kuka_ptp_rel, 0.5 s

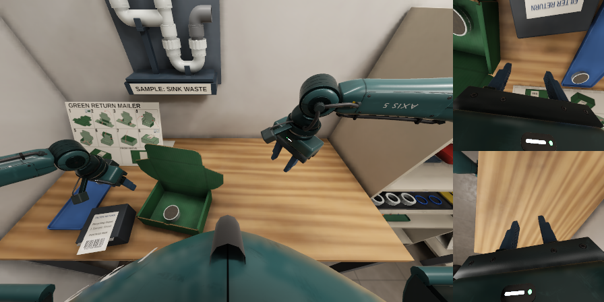R joints 108 47 -104 120 -85 79 -53, 401 -158 253, 10 5 -99, 82 56 10, 40. L joints 88 80 -109 114 75 -59 27, 406 376 114, 21 -4 -98, 19 98 0, 68. Torso joints 435. Base. Head 0 45. Camera 111 0 586, 71 0 -71, 1 -100 0

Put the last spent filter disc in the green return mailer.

R: PTP_REL {A1 0.20, A2 0.03, A3 0.13, A4 -0.02, A5 0.26, A6 0.18, A7 -0.07}
L: PTP_REL {A1 -0.67, A2 -5.81, A3 -2.29, A4 -26.64, A5 15.69, A6 5.76, A7 -24.39}
L: GRIP(70.6)
SET_torso({t1 -1.8})
